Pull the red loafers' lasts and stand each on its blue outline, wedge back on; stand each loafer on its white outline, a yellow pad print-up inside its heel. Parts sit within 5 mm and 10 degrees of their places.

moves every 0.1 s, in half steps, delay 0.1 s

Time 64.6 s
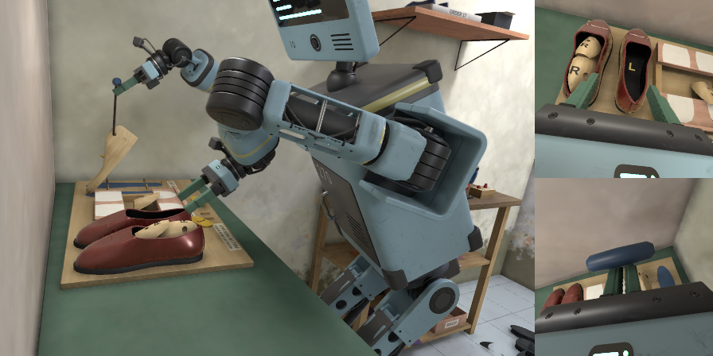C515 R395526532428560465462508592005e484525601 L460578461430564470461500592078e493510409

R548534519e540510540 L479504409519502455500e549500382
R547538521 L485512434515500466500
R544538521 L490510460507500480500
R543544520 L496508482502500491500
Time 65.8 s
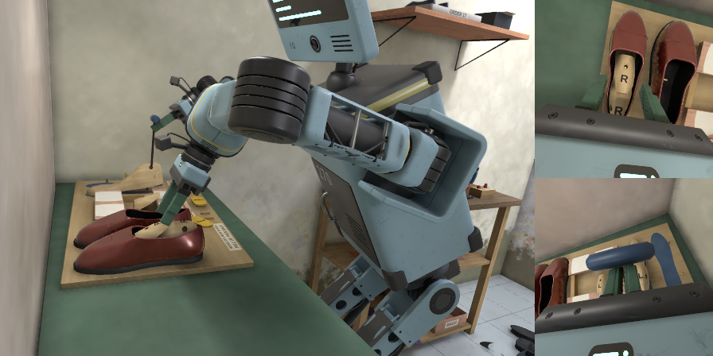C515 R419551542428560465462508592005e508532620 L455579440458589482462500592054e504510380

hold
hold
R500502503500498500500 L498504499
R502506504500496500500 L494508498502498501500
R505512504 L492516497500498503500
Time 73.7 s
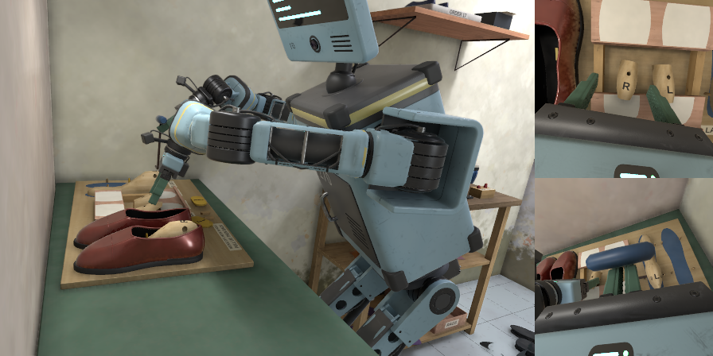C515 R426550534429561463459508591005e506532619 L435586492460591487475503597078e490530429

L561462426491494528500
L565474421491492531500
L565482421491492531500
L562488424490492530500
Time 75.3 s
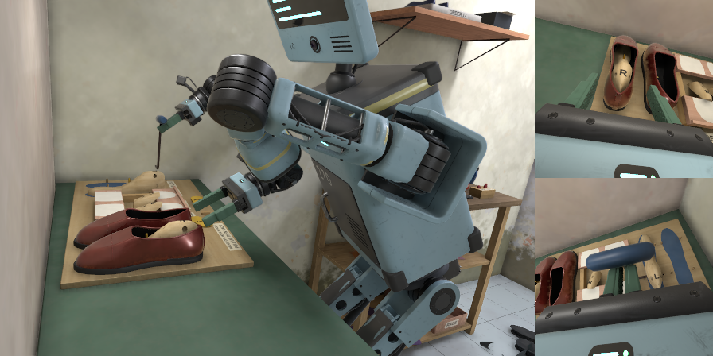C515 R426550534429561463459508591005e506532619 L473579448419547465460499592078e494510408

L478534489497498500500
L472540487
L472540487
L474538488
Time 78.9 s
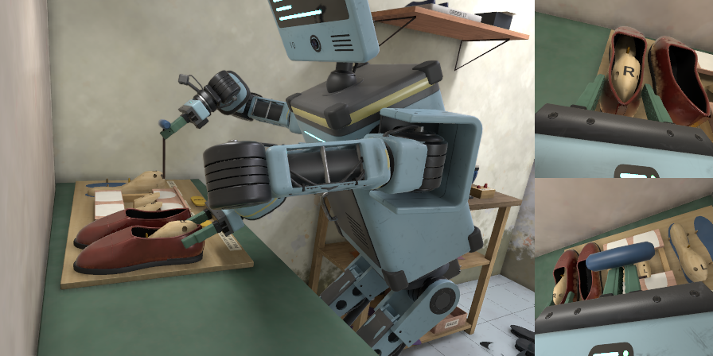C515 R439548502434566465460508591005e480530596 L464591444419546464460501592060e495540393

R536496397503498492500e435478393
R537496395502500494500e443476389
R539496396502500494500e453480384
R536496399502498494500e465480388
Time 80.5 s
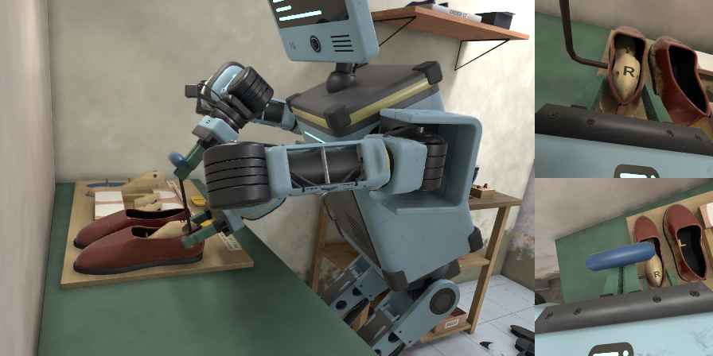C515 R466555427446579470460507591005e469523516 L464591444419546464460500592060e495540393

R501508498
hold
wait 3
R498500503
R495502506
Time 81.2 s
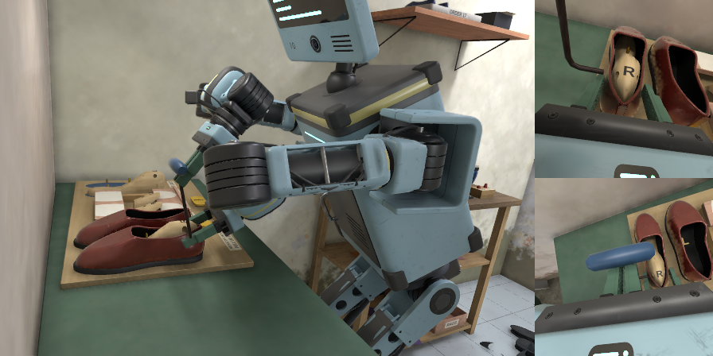C515 R466556427446579470460507591005e469523515 L464591444419546464460500592060e495540393

R494502508500502500500
R496502509
R496502509
R494500511
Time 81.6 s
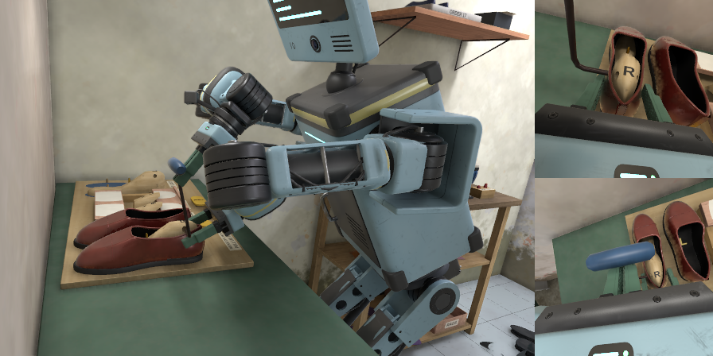C515 R466556429446579470460507592005e468523517 L464591444419546464460500592060e495540393

R494500511
R496500509
R496500509
R494500511
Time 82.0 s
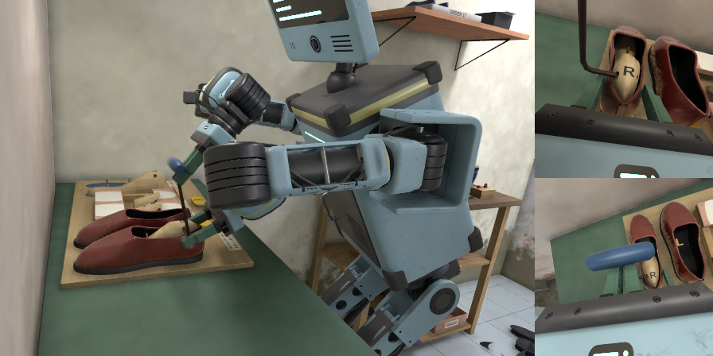C515 R465556431446579470460507592005e467524519 L464591444419546464460500592060e495540393

R493500510
R493500510
R496500509
R496500509
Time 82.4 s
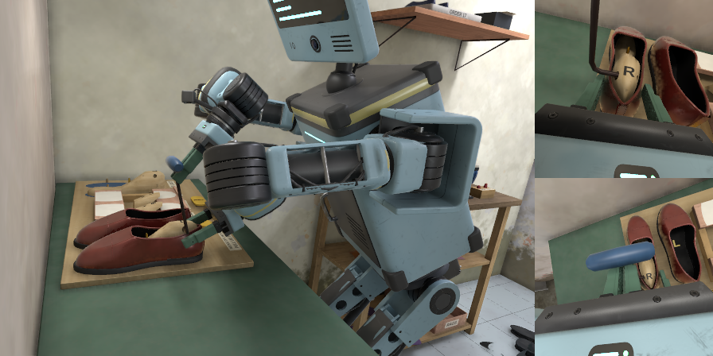C515 R463556433446579470460507592005e467524521 L464591444419546464460500592060e495540393

R494500511
R494500511
R496500509
R496500509
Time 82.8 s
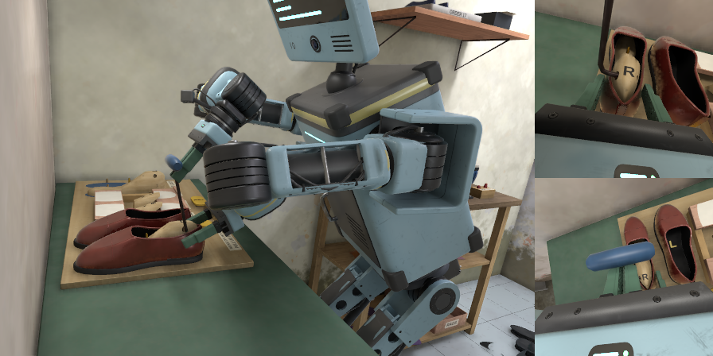C515 R462556436446579470460507592005e466524524 L464591444419546464460500592060e495540392

R496500509
R494500508
R496500505
hold
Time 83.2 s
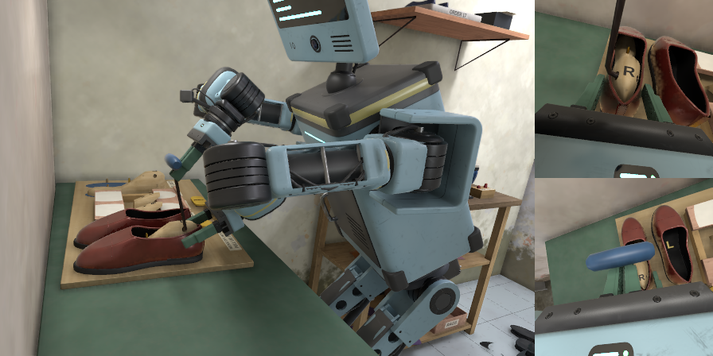C515 R462556437446579470460507592005e465524526 L464591444419546464460500592060e495540392

hold
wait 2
R500498500
R502494501
R502488501
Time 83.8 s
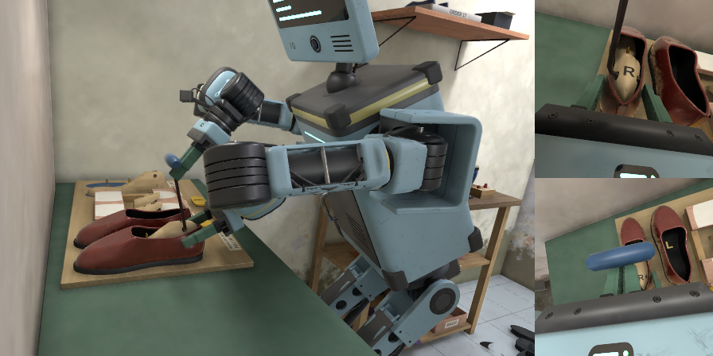C515 R462556438446579470460507592005e465524526 L464591444419546464460500592060e495540393

R500480500
R498468499
R498456499
R500444500498500503500
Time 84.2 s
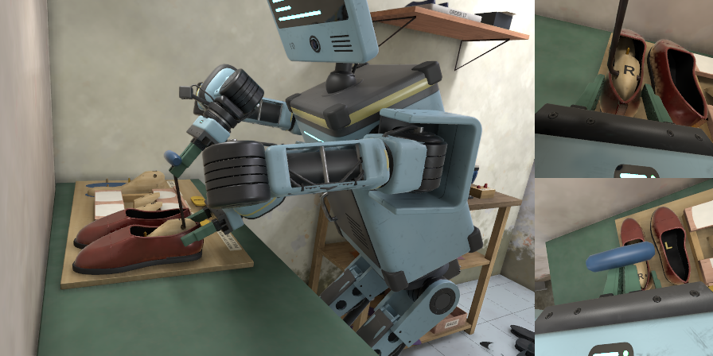C515 R461552437446578470460508592005e465523526 L464591444419545464460501591059e495539393

R503456502
R503450502500500503500
R506440502499500504500 L501510498502500497491
R510432503499500504500
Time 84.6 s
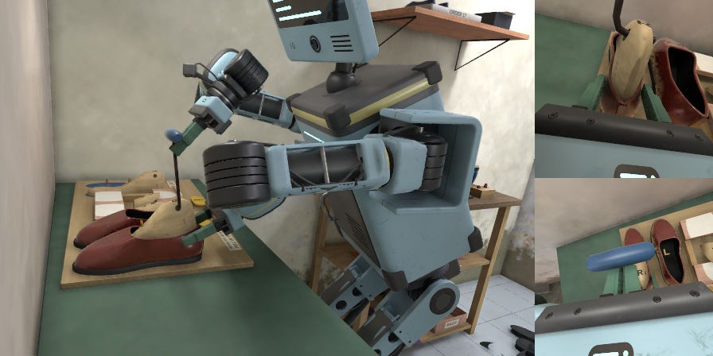C515 R461542438443576469460507591005e466518526 L464591444419546464459500591058e495540393

R508428503499500504500
R508424503498500506500
R508418503497500508500e515448504
R509418504496500509500e520432513
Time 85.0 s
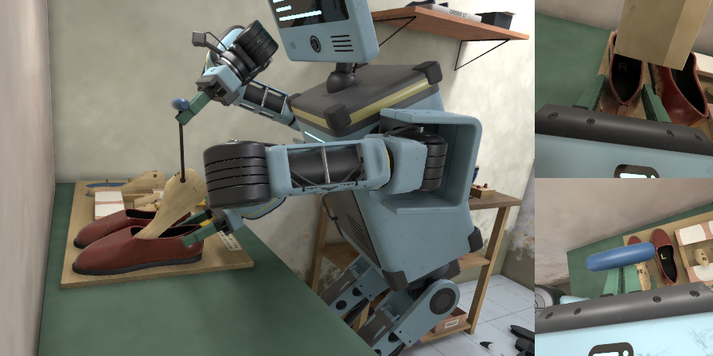C515 R463526439440574468460507591005e468509525 L464591444419546464460500591058e495540392

R511418506495500506500e524430515
R511422506495500506500 L500512500500500497500
R509426504497500508500
R506442502498500506500
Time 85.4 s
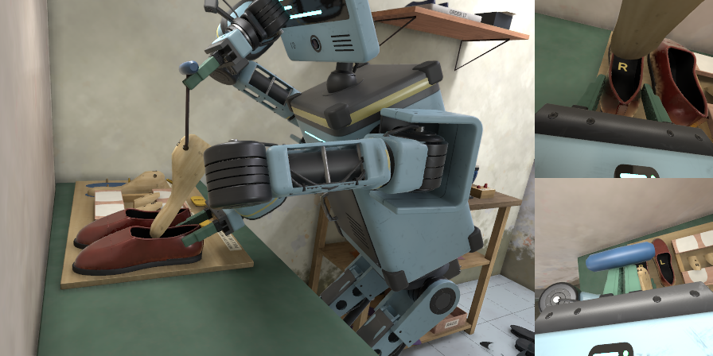C515 R466509440437569465459508591005e473496527 L464591444418545464460500591058e495540392

R502460501499500504500
R499480502
R499494502499500502500
hold
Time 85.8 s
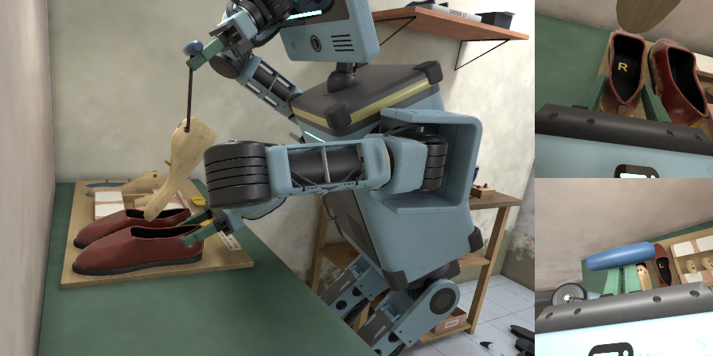C515 R467502440435567465459507591005e475491527 L464591444418545464460500591058e495540393

hold
hold
hold
hold
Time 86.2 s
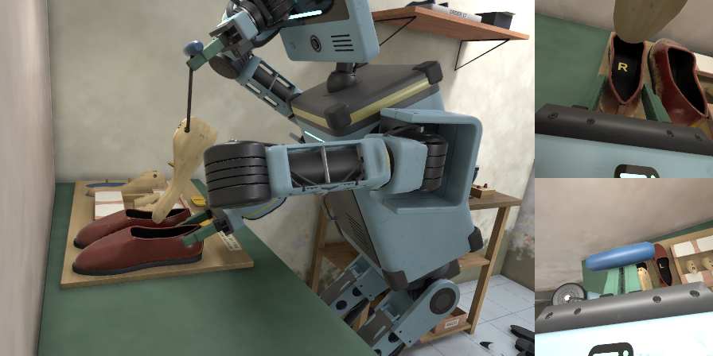C515 R467502440435567465459508591005e475492527 L464591444418545464460500591058e495540393

R497500498
hold
hold
R499498502
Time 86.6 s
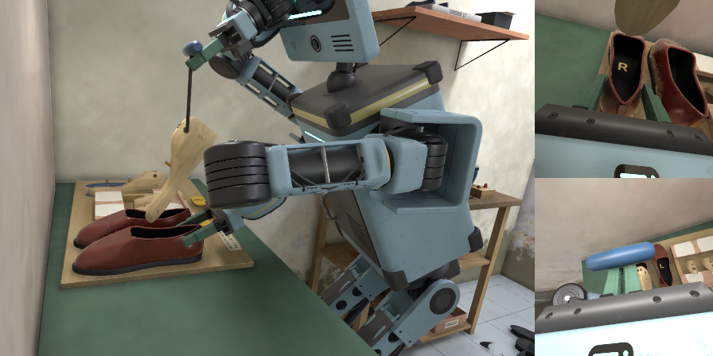C515 R466502440435567465459508591005e475492527 L464591444418545464460500591058e495540393

hold
hold
hold
L498500499500500500500
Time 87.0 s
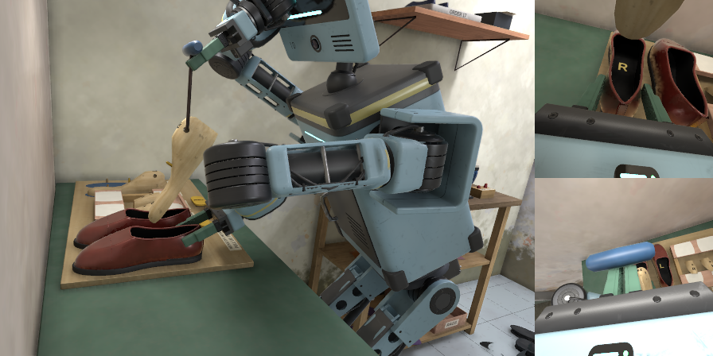C515 R466502440435567465459508591005e475492527 L464591444418545464460500591058e495540393

hold
hold
L500504500
L500500500500500500504
hold
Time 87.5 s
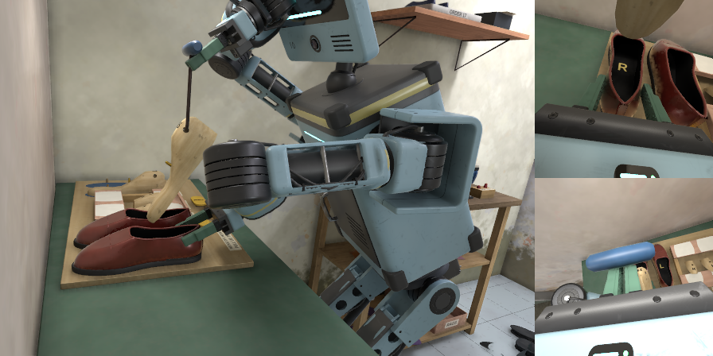C515 R466502440435567465459508591005e475492527 L464590444418545464460500591057e495539393

hold
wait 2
R494500508 L500502500500500500521
R487500518
R476502532
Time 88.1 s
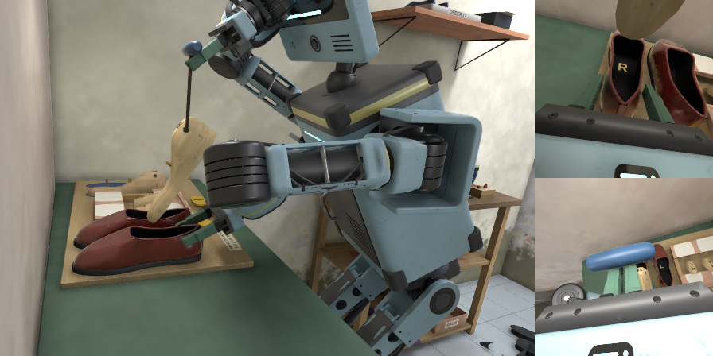C515 R466502440435567465459508591005e475492527 L464590444418545464460499591071e495539392

R469504544
R456504562499500502500
R446504574
R441506581500502503500
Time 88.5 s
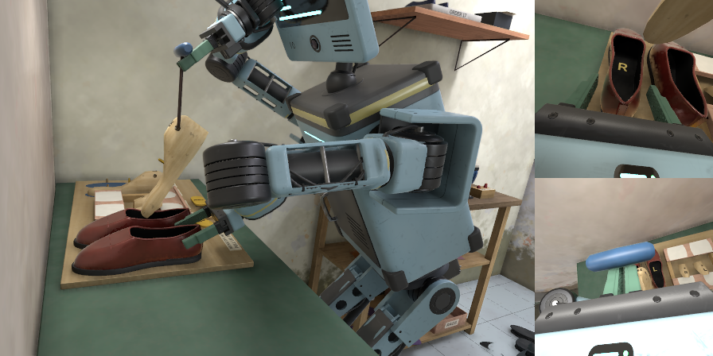C515 R459503450434567464459508591005e472495537 L464590444418545464460499592078e495539393

R440508582
R440508582
R438510586499500502500
R436512587
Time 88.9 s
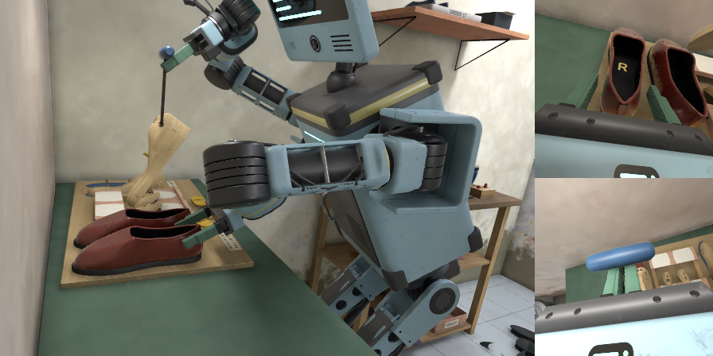C515 R446504467433566465459507591005e469501555 L464590444418545464460499592078e495539393

R436512587499500502500
R439512584500502503500
R441512581
R441512581499500502500e521528569
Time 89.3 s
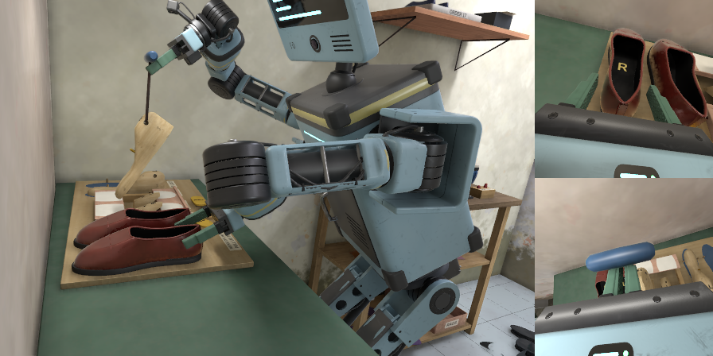C515 R432507485432565465460508591005e470510572 L464590444418545464460499592078e495539393

R440512585498500503500e525528569
R440512585e526528562
R440512582 L500500500
R441512581
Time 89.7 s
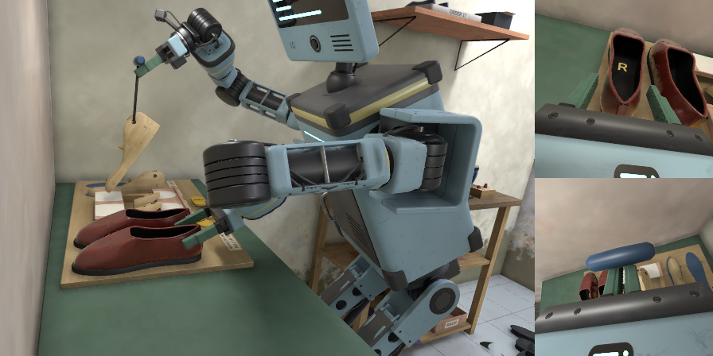C515 R419510503431563464460508591005e475516586 L464590444418545464460499592078e495539393

R439512584500500503500
R436514587
R438514588499502502500
R440512585499502502500
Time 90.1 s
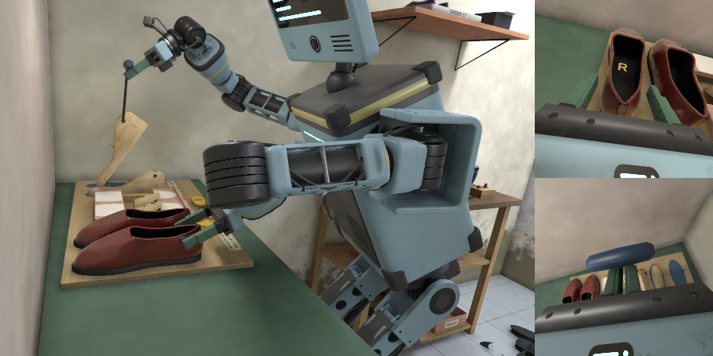C515 R405513521431563464459507591005e479521594 L464590444418545464460499592078e495539392

R442512579
R442510579499500504500
R444512578
R454510568e505502506
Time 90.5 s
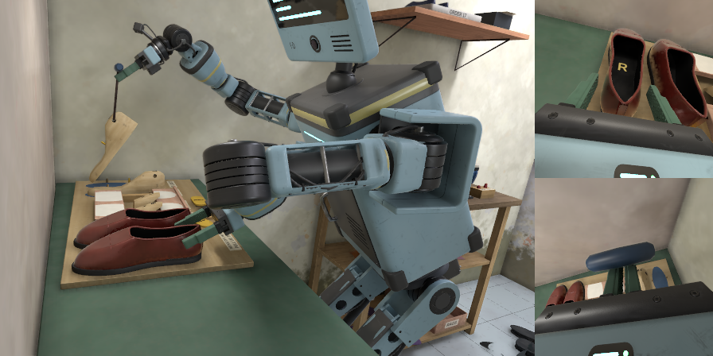C515 R392516538430562464460508591005e482524598 L464590444418545464460499591078e495539392

R464508551e502498501
R475504536e500498500
R484502521
R492498511
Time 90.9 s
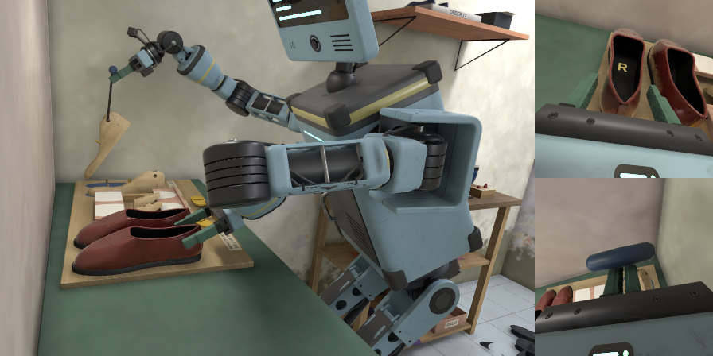C515 R383518551430561464460508591005e482525598 L464590444418545464460500592078e495540392

hold
R503498500
hold
hold
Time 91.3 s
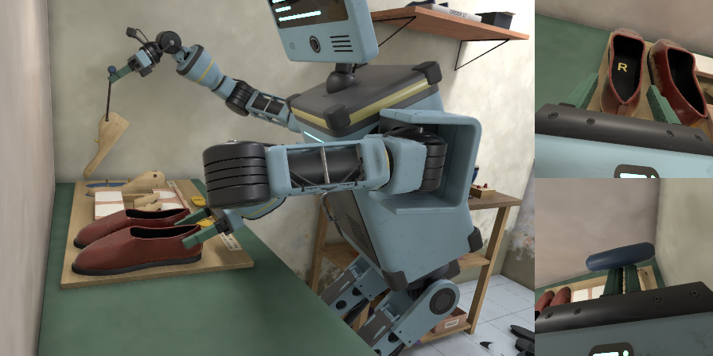C515 R383518552430561464460508591005e482524598 L464590444418545464460499592078e495540392

R500498500
hold
R500500500 L504498501
R503504500499500502500 L512498504500500497500e497490508
R506512502 L523486510501500496500e491468521
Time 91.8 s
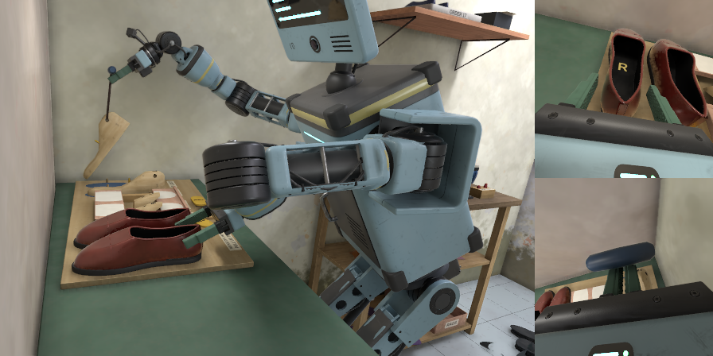C515 R383518552430561464460508591005e482525598 L465590444418545464460500591078e495540392

R508520503 L534468515e484432541
R509526504 L534456508501500496500e489408534
R511524506 L524450488500502493500e505398504
R518520506500500503500 L506454462503504490500
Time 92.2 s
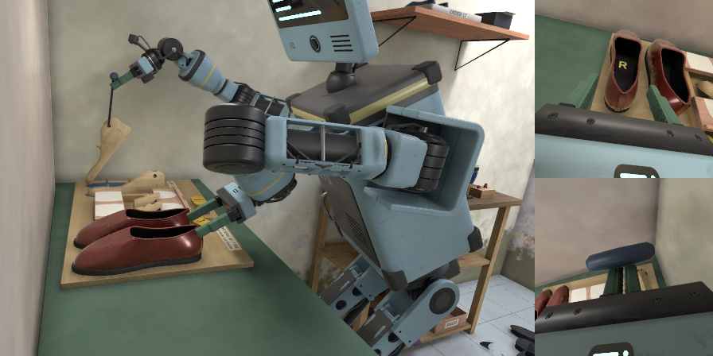C515 R384523552429561463460508591005e484527601 L471583446420548465460500592078e493527399

R528522509 L483462440506506485500e550396427
R539528515 L470470424507508480500
R549532522 L466470419507510480500
R550536523 L474474412507510480500
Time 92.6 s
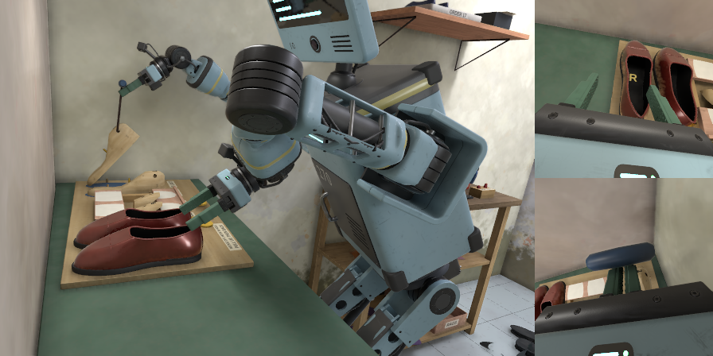C515 R391528555429560464460507591005e490530607 L467575433424558471465501594078e503507385

R547540521 L485476408506510482500
R544542518 L499476409506510482500e613512390
R543546520 L511476410506508482500e618524401
R540548517 L517480425506506485500e601530426
